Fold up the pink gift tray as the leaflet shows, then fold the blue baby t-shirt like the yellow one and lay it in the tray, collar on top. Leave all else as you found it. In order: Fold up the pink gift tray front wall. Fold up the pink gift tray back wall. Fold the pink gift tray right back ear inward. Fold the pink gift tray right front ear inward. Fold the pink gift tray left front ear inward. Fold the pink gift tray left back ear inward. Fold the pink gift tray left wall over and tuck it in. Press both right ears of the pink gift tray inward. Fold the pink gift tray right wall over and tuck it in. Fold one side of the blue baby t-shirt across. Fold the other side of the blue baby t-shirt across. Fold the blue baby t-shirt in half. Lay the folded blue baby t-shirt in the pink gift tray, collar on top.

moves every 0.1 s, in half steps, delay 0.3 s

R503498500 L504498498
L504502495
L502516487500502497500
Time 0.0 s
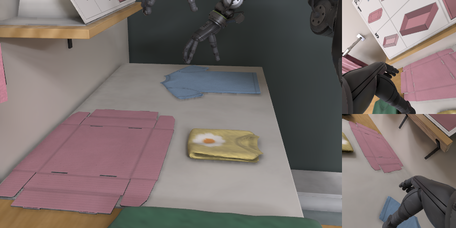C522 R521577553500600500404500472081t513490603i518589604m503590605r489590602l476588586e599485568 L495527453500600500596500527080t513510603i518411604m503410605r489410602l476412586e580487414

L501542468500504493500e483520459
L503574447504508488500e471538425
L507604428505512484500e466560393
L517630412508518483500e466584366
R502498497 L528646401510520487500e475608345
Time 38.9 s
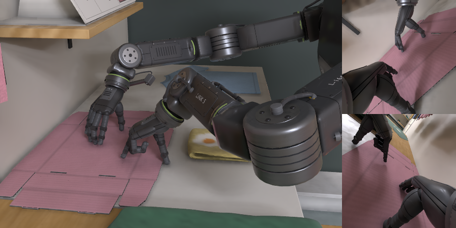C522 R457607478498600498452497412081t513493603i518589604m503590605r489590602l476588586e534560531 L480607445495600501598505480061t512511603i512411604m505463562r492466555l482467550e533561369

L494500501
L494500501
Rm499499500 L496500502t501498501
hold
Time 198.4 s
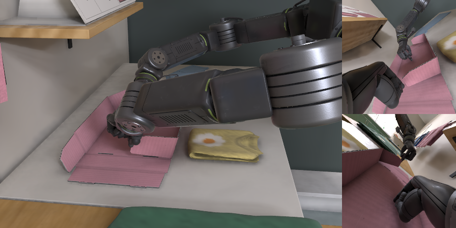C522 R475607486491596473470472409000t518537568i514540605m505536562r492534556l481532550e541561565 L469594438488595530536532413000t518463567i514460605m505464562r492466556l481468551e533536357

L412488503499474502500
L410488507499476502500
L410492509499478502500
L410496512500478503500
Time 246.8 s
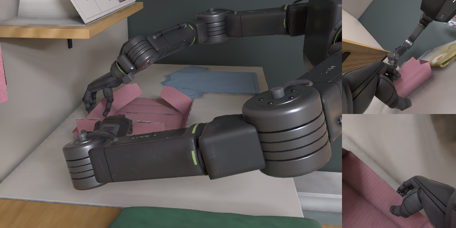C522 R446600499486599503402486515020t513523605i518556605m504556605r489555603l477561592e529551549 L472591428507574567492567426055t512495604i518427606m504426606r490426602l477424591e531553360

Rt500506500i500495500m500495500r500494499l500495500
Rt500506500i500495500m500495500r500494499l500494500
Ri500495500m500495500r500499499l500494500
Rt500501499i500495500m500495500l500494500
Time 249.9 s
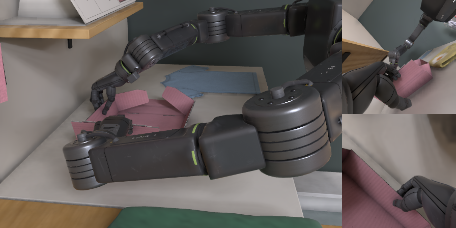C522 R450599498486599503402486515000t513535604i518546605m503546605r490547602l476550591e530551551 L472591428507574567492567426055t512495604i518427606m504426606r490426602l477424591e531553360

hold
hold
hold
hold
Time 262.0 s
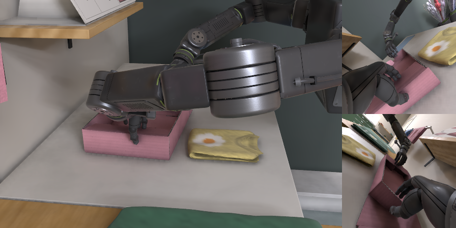C522 R496599521483595474448469421028t512519605i518560606m503560606r489560602l477562591e572542591 L477597455505596528479528406042t513484604i518430605m503428605r489435602l476436592e518541374

hold
hold
R498502499
R497502498
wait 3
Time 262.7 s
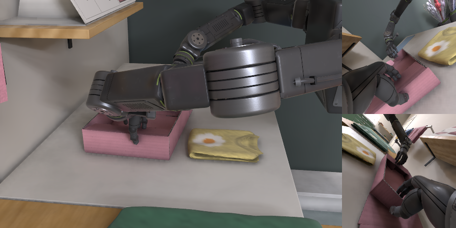C522 R496600521483595474448469421028t512519605i518560606m503560606r489560602l477562591e572542591 L477597455505596528479528406042t513484604i518430605m503428605r489435602l476436592e518541374

Rt500503500i500497500m500497500r500499501l500498500
Rt500506500i500494500m500494500r500496501l500495500
Ri500494500
Rt500505500i500494500m500494500r500494500l500495500
Rt500504500i500493500m500494500r500494500l500495500
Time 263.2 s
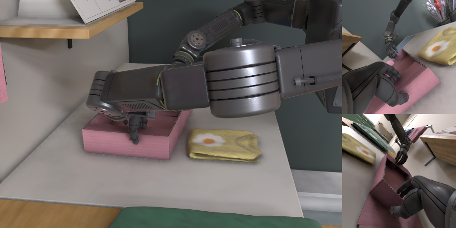C522 R496600521483595474448469421021t512523605i518556606m503556606r489558603l477559592e572542591 L477597455505596528479528406042t513484604i518430605m503428605r489435602l476436592e518541374

Rt500504500i500494500m500494500r500494500
Rt500505500i500493500m500494500r500494500l500495500
Rt500505500i500493500m500494500r500494500l500496500
Rt500505500i500494499m500494499r500494499l500496500
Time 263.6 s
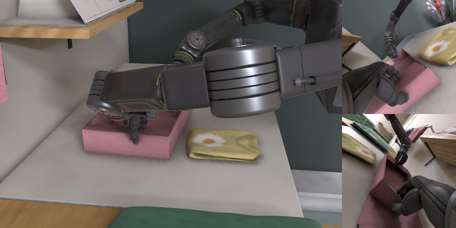C522 R496600521483595474448469421010t513527605i518549606m503550606r489552603l477554592e572542591 L477597455505596528479528406042t513484604i518430605m503428605r489435602l476436592e518541374

Rt500505500i499497499m500498499r500494499l500496500
Rt500505500i499498499r500497500l500496500
Rt501506498i499494499m500497499l500492500
Rt501512495i499490497m500494498r501497499l500492500
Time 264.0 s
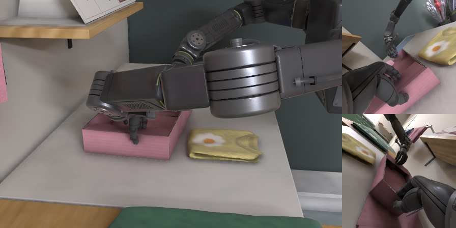C522 R496600521483595474448469421001t513532605i518545606m503545606r489546603l477549592e571542591 L477597455505596528479528406042t513483604i518430605m503428605r489435602l476436592e518541374

Rt502517492i499486495m501492497r501495498
hold
hold
Rm500494497
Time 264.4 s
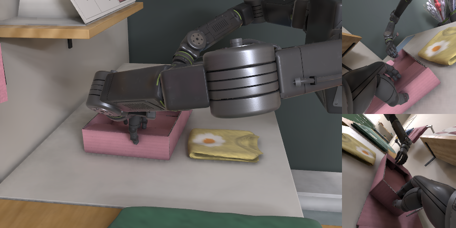C522 R496600521483595474448469420000t513533604i518545606m503544606r489545603l477541592e571542591 L477597455505596528479528406042t513483604i518430605m503428605r489435602l476436592e518541374

Ri498488495
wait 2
L501518498496500499500
L501516498501500498500
L500514497508500496500
L499510494514500495500
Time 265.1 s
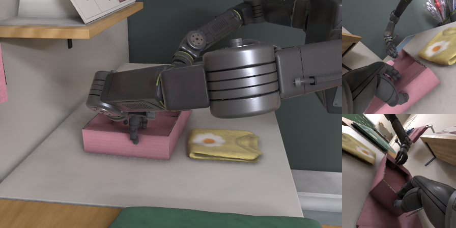C522 R496600521483595474448469420000t513533604i518544606m503544606r489545603l477540592e571542591 L477597455505596528479529406042t513483604i518430605m503428605r489435602l476436592e518541374

L499504494519500495500
R502498501 L501502496524498495500t501483496i499514498r500502500
L501498496525500494500t501490498i499509499m501506499
L502496494525500494500t500498500i500503500m500501500r500500501
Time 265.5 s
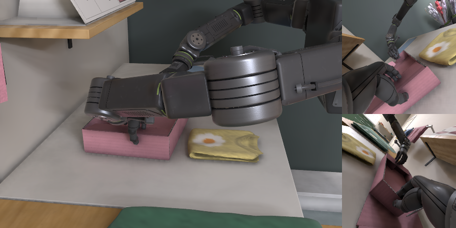C522 R496600521483595474448469420000t513533604i518544606m503544606r489544603l477540592e572542591 L476597455508592537480538410034t513480604i518435605m503432605r489437601l476436592e519545373

R501498498 L502492494522500494500t500503500
Ri499490497m500495498r501496498 L501494496517500498500t500498500i500504500m500503501l500504500
R501498498 Lt500498500i500504500m500503500r500501500l500505500
L501500498t500499500i500503500
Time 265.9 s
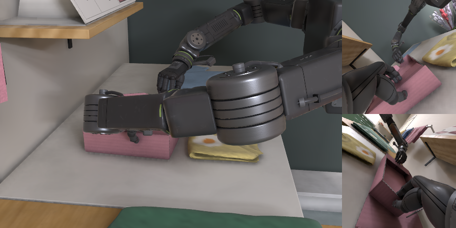C522 R496600521483595474448469420000t513532604i517543606m503544606r489544603l477540592e572542591 L476596455511587548481550415030t513479604i518437605m503435605r489437602l476436592e521549371

Lt500501500
Rm501497498r500498499 Li500501500m500501500
Lt500502500
L502502501494500501500
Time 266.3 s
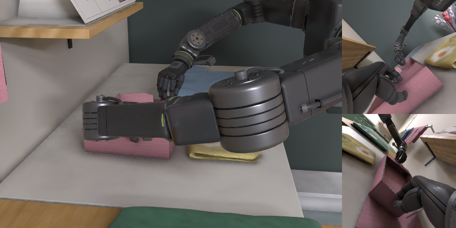C522 R496599521483595474448469420000t512531605i517543606m503543606r489544602l477540592e572542591 L476595454511585552482553417029t513479604i518439605m503437605r489438602l476441592e521551371

L502504504483500502500
L501508508474500505500t500505501i500497500m500499500r500498500l501493500
L502510511470500507500
L503510510467500507500i500496500r500498500
L502512507467500507500m500499501l500498500e484456521
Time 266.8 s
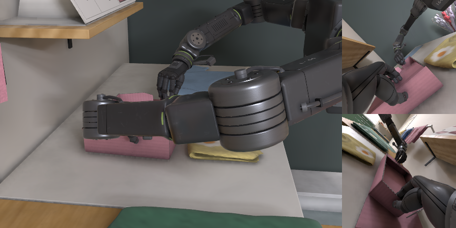C522 R496599521483595474448469420000t512531605i517544606m504543605r489544602l477540592e572542591 L476596455511587548481549415031t513481604i518438605m503437605r489438602l476441592e521549371

L502512507466500509500i500499500
L502512507466500509500i500501500
L504514505467500507500m500501501
L502516504467500507500m500502501
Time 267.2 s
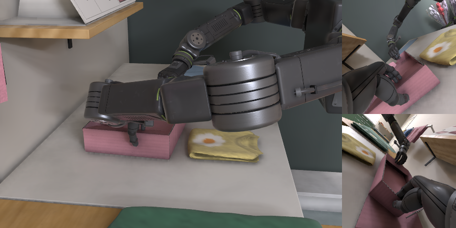C522 R496599521483595474448469420000t512532605i517543606m504543605r489544602l477540592e572541591 L476598456506596529480529407038t513485605i518434605m503434605r489436602l477434592e518542374

L502514504471500505500i500501500m501503501
hold
Li500502500m500503500
Lm500503499
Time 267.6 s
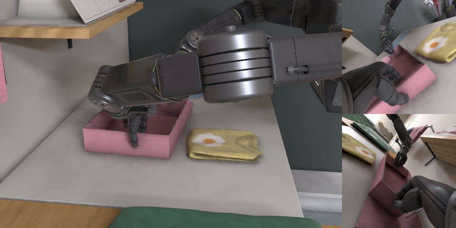C522 R496600521483595474448469420000t512532605i517543606m504543605r489544602l477540592e572541591 L476600456502599511479511403038t513486605i518435605m503434606r489436602l477434592e516535379

Lm500503499
hold
Lt500497500r500502500l500502500
L501504498t500495500i500500501m500501500r500505500l500505500
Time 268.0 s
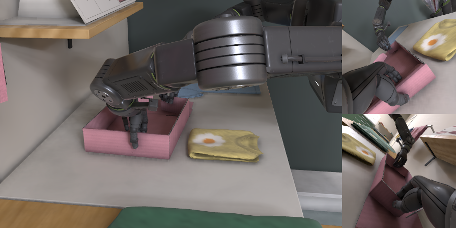C522 R496600521483595474448469420000t512532605i517544606m504543605r489544602l477540592e572541591 L476600456501600507478507403037t513486605i518436605m504435606r489436602l477434592e515534380

L501506498497500500500t500495500i500499500r500505500l500505500
Rt501519492m500498499 L502506497t500495500i500499500r500505500l500505500
L502506494494500501500t500495499i500505499m500502499r500501500l500502500
L500508493t500493498i500507499m500503499r500502500
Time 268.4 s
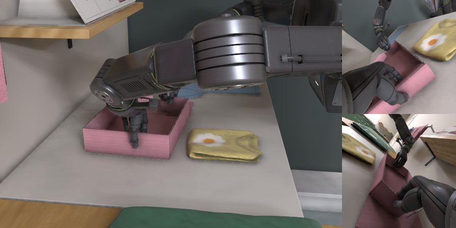C522 R496600521483595474448469420000t512532605i517544606m504543605r489544602l477540592e572541591 L476600456501600507478507403034t513482605i518435606m504435605r489439602l477438592e515534380

L499508492i500507499l500501500
L500506490497500500500m500503500r501503499
L500506490496500502500
L500504490
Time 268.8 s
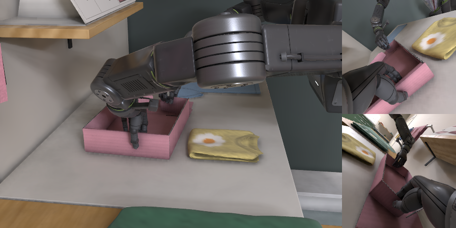C522 R496600521483595474448469420000t512532604i517544606m504543605r489544602l477540592e572541591 L476601456501600504478504402028t513478604i518437605m504437605r489439602l477440592e515533380

L500504490497500500500r500502500
hold
hold
hold
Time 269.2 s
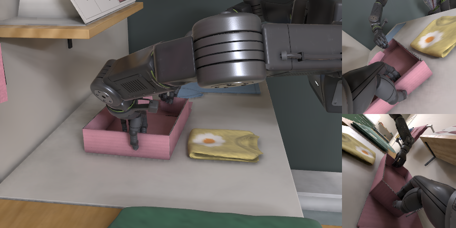C522 R496600521483595474448469421000t512532604i517544606m504543605r489543602l477540592e572541591 L476602454500600502478502402025t513476603i518438605m504438605r490440602l477441592e515533380

hold
Lm500502500
Ll500501500
Li500505500r500502499
L500502497
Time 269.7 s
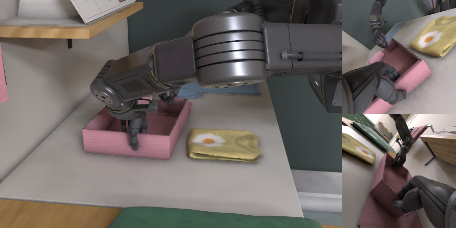C522 R496600521483595474448469421000t512532604i517544606m504543605r489543602l477540592e572541591 L476602454500600502478502402025t513476603i518439605m504438605r490440602l477441592e515533380

hold
Lr500501500
Lt500497500i499505499m500502499l500501500
Lt501496500
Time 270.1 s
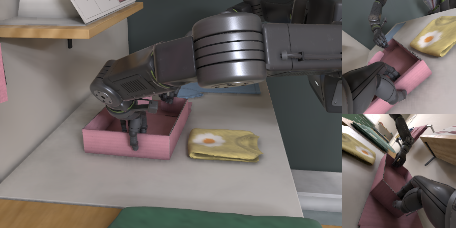C522 R496600521483595474448469421000t512532604i517544606m504543605r489543602l477540592e572541591 L476602454500600502478502402024t513476603i518440605m504439605r490441601l477442592e515533380

L501502498t501495500i500506499m500503500r500502500
L501504498t501494499i500507498m500503499l500501500
L501506498t501493498i500508498m500504499r500502500
Lt501491498i499508498m500504499r500503500l500502500
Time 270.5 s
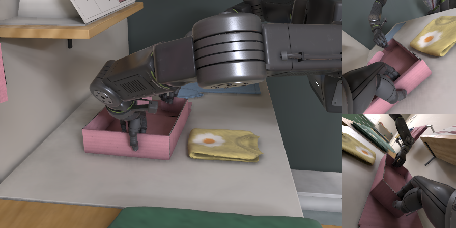C522 R496600521483595474448469421000t512532604i517544606m504543605r489543602l477540592e572541591 L476602454500600502478502402022t513475604i517440605m504440605r490441602l477442592e515533380

Lt501490498i500508499
Lt501490497r500503499
Lt501488496i500509498m500504499r500504499
Lt501486495i499510497
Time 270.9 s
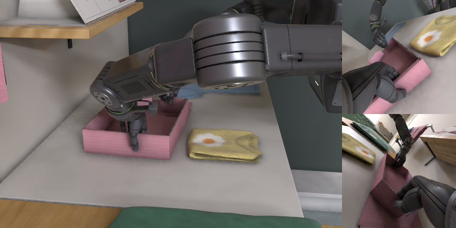C522 R496600521483595474448469421000t512532604i517544606m504543605r489543602l477540592e572541591 L476603454500600502478502402018t513474604i518443605m504442604r489444602l476444592e515533380

Lt501485495i499511497m500505499l501501500
hold
Lt501483494i500512497
Lt502481494
Lt502480493i499513496m500505498
hold
Lt502478491i499514495m500506498r500504499
hold
Lt503476490i500515495m500507498r501505499
hold
Lt503474489i500516495
L501502498
L502502497t503472487i499517494m500508497r500505498
hold
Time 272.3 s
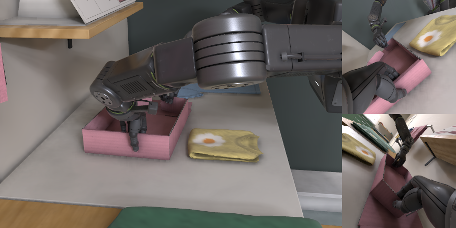C522 R496599521483595474448470421000t512532604i517544606m504543605r489543602l477540592e572541591 L476603454500600502478502402017t513473604i518444605m504443604r490444602l477445592e515533380

L501502498t503471486i499518494r500505498
Lt504470485
Lt504469484i499519493m500509497
hold
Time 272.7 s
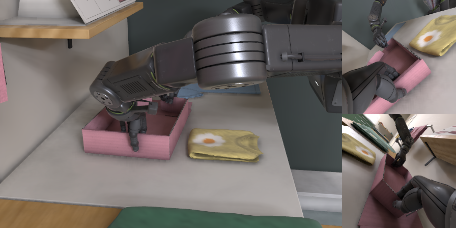C522 R496599521483595474448469421000t512532604i517544606m504543605r489543602l477540592e572541591 L476603454500600502478502402016t513472604i518444605m503443604r490445601l477445592e515533380

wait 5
Rt502519492m500498499r500499500
hold
hold
hold
hold
L501506498497498500500
L503510500494498501500
L503514500
L501518498494500501500
L501524498493500500500
L501528498492500501500t505467481i499519493r500503500
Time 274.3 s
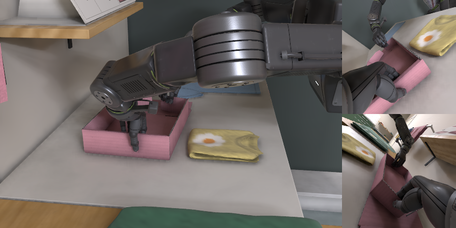C522 R496599521483595474448469421000t512532604i517544606m504543605r489543602l477540592e572541591 L476603454500600501479500402016t513472604i518444605m503443604r490445601l477445592e515533381

hold
hold
L501524496502500497500
L501520496509500494500
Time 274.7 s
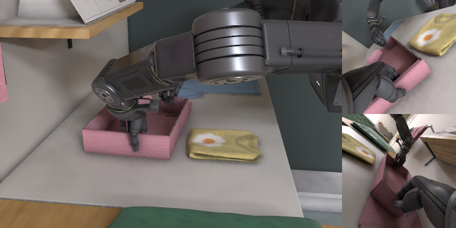C522 R496599521483595474448469421000t512532604i517544606m504543605r489543602l477540592e571541591 L476603454498600498478498402016t513473603i518445604m503444604r489445601l477445592e515532382

L499518494512500494500
L500518493514498495500
L501518496511498496500
hold
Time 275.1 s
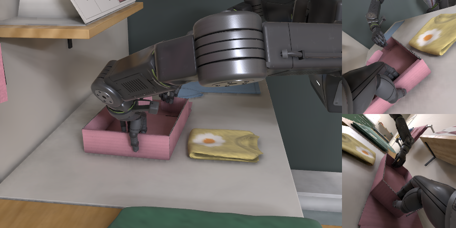C522 R496599521483595474448469421000t512532604i517544606m504543605r489543602l477540592e571541591 L476603454500600502478502402016t513472603i518444604m503443604r489445602l477445592e515534381

hold
hold
L501516498498500499500
hold
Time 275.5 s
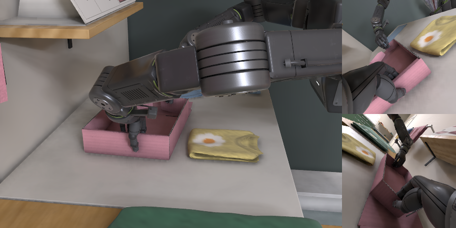C522 R496599521483595474448469420000t512532604i517544606m504543605r489543602l477540592e571541591 L476603454501600507479507403015t513472603i518444605m503443604r489444602l477445592e516536379

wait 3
L503512500501500498500
L502508501504500498500
L502506501507500498500
L502502501510498497500
L503502500512498497500
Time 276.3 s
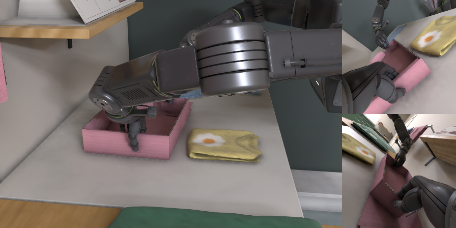C522 R496599521483595474448469421000t512532604i517544606m504543605r489543602l477540592e571541591 L476603454501600507478508403015t513471603i518444605m503443604r489444602l477445592e516536379

L501500498515498497500
L501500498518500496500t505469484r501506498
L501500498518500496500l500502500
L501500498518500496500
